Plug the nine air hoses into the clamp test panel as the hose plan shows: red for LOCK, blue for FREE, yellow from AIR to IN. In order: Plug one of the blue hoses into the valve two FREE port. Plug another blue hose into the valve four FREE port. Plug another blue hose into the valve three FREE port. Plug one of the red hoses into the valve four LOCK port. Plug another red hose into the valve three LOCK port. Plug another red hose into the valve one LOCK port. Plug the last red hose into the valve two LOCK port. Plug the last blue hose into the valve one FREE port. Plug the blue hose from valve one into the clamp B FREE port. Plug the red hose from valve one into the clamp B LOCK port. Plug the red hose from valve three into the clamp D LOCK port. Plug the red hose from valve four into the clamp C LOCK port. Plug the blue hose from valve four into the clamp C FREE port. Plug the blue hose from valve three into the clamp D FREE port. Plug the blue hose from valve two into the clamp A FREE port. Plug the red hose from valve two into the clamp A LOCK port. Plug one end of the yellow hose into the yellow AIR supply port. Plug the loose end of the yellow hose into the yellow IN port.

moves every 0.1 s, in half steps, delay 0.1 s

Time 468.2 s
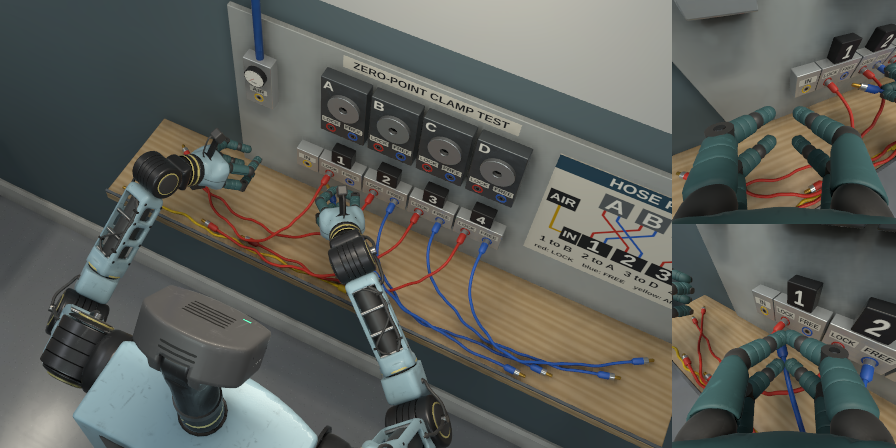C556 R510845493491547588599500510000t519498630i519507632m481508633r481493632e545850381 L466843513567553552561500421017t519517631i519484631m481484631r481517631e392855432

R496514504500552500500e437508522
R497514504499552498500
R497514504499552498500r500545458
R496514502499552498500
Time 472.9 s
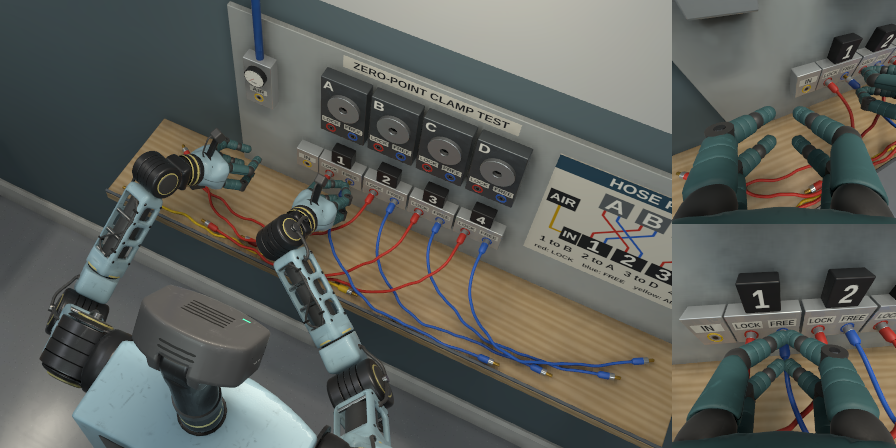C556 R511850500547546575585500447000t519498630i519507632m481506632r481494632e520845394 L466843513567553552561500421017t519517631i519484631m481484631r481517631e392855432

hold
hold
R504500500
hold
hold
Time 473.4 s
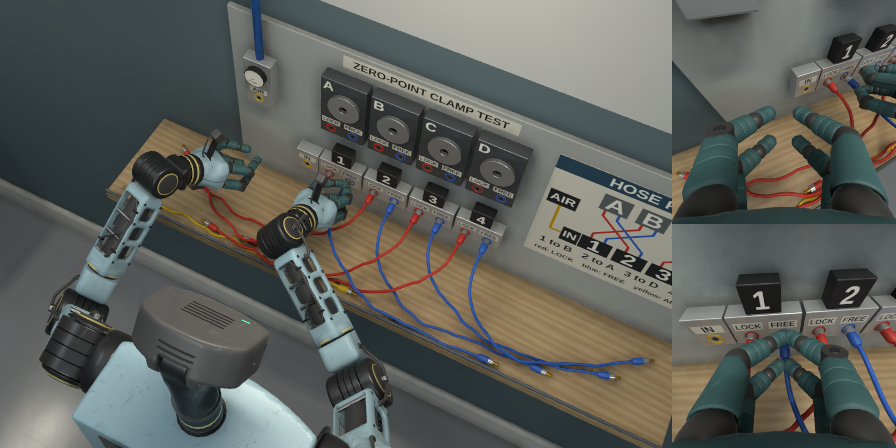C556 R511850501547547575585500447000t519498630i519507632m481506632r481494632e520845394 L466843513567553552561500421017t519517631i519484631m481484631r481517631e392855432

hold
R508500507
R512500514
R517500521
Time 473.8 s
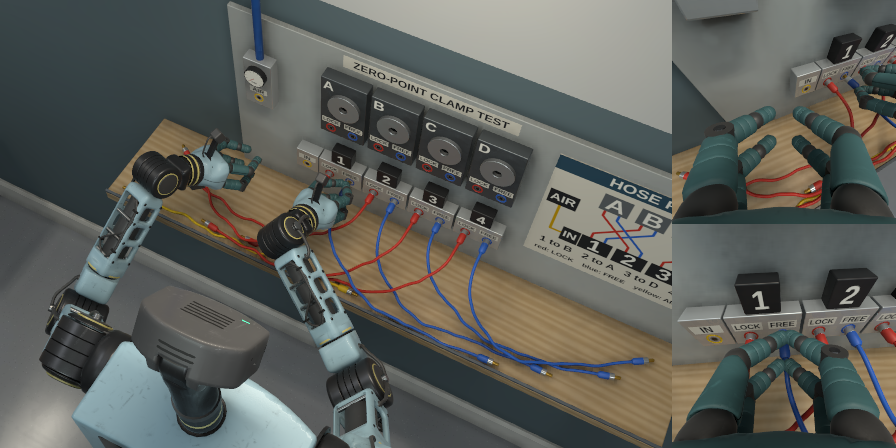C556 R512850501547547575585500447000t519498630i519507632m481506632r481494631e520845394 L466842513567553552561500421017t519517631i519484631m481484631r481517631e392855432

R518502522
R520502522
R520502522t500529479i500456461m500457461r500542462
R518502522t500526482i500459467m500460467r500539468
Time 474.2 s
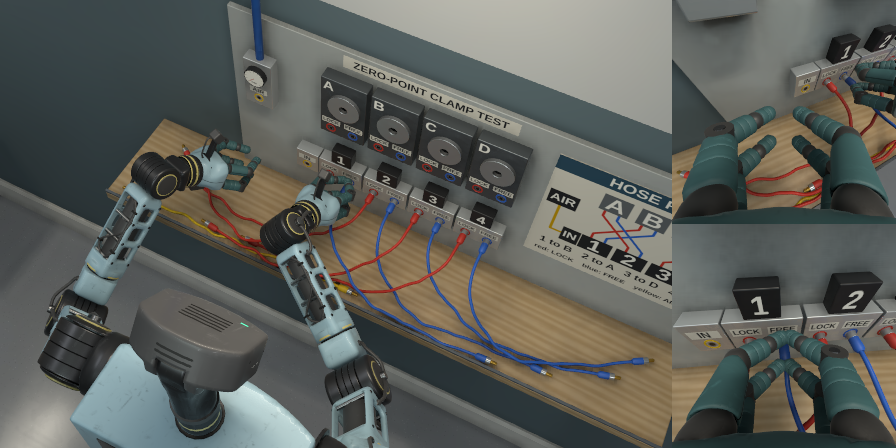C556 R513850503547547575585500447000t519498630i519507632m481506632r481495631e520843396 L466842513567553552561500421017t519517631i519484631m481484631r481517631e392855432

R512504516t500523485i500463473m500464473r500535474
R507502505t500520488i500467478m500468478r500531479
R500500496t500516491i500472483m500473483r500526484
R496500488t500512494i500478488m500479488r500520489
